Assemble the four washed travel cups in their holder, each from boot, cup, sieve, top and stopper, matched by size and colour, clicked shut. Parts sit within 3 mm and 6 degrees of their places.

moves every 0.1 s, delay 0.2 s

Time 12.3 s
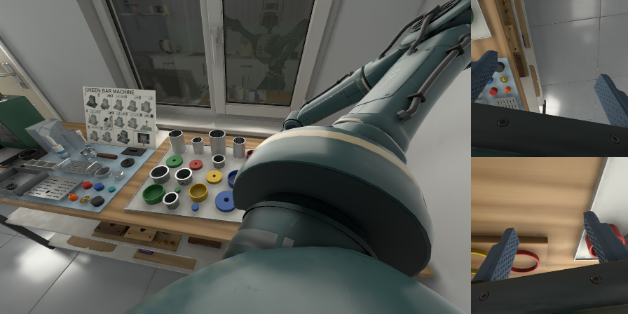C541 R547612374496597525401500486074e579504320 L398544274499600500451499413110e405501200 E440540

R557497513500520500500
R557497513500520499500
R556496513500519499500
R556497512500519500500
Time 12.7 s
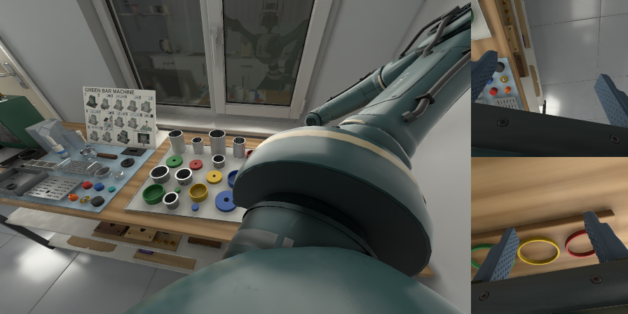C541 R574611381504597525402500518074e584506314 L398544274499600500451499413110e405501200 E440540

R556497512501520500500
R556497512500520500500
R556497512500519499500
R556497512500519499500
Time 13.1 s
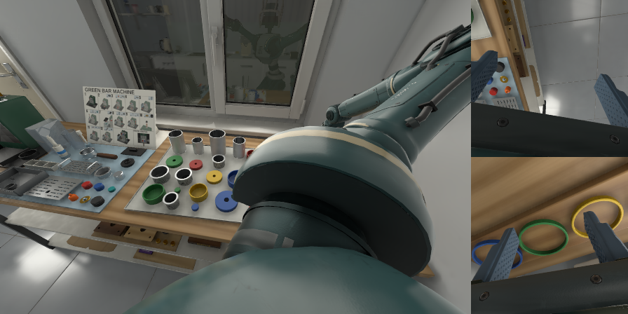C541 R594610386510597523409500542074e586510314 L398544274499600500451499413110e405501200 E440540

R555499512500519499500
R554502512500519500500
R544507510500516500500
R528511506500510499500
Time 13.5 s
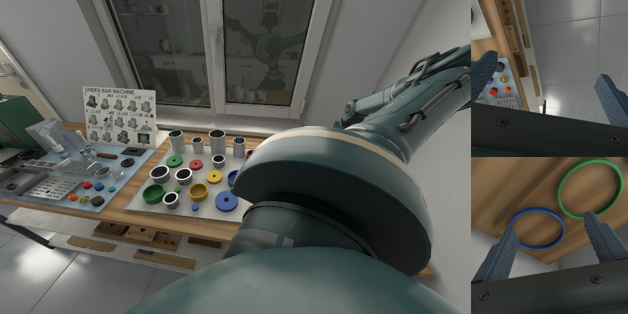C541 R617609391517597519424500565074e588519318 L398544274499600500451499413110e405501200 E440540

R514510503501505499500
R505505501
hold
hold
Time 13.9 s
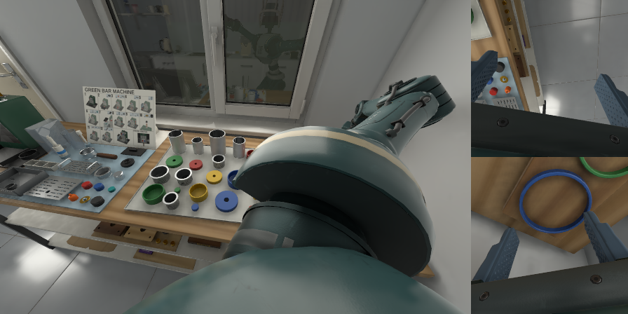C541 R630612394519597516436500577074e587530324 L398544274499600500451499413110e405501200 E440540

R497492501500499499526
R491484502500497499500
R475481505500491500500
R459484508500486500500
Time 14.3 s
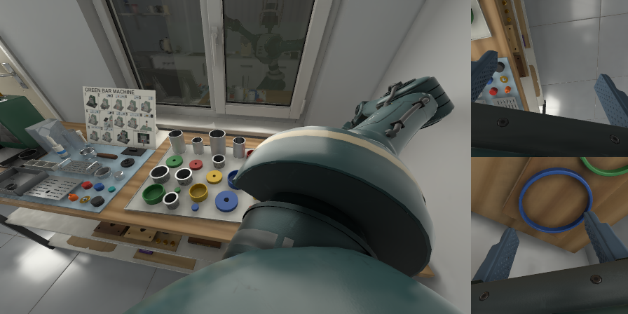C541 R630612394520597517436500577078e587530323 L398544274499600500451499413110e405501200 E440540

R448490510500483500500
R444496509500481500500
R442500506500480501500
R442502501500481501500
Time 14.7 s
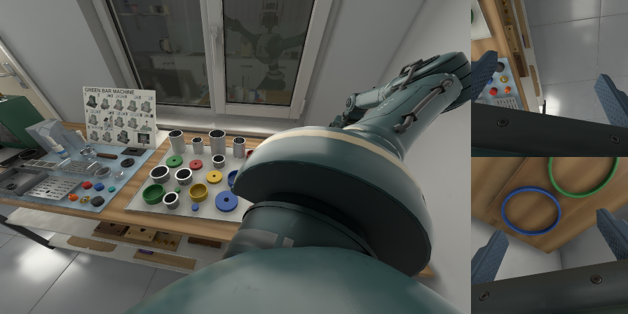C541 R612605397517596520421501562100e586518320 L398544274499600500451499413110e405501200 E440540

R442502494500481500500
R443503488500480500500
R445503481500480500500
R447503477500481501500
